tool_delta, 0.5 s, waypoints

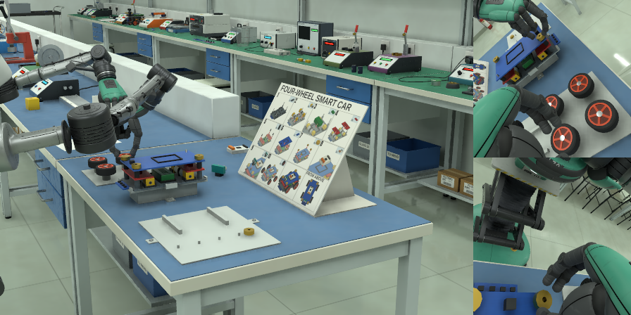R -302 460 1719, 0 100 0, -100 0 2, 26, tips 15 27 124, 24 69 125, 6 69 125, -10 40 66, -21 39 60. L -395 446 1999, 0 100 0, -45 0 89, 31, tips 15 -23 124, 24 -70 125, 6 -70 125, -10 -40 66, -22 -39 60. Base. Camera 583, 0 27 96, 100 1 0

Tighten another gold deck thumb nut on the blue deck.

R501500509500500500504t500497500i500501500m500502501r500500500l500500500 L500500500500500500499t500500500i500500500m500500500r500500499l501500500
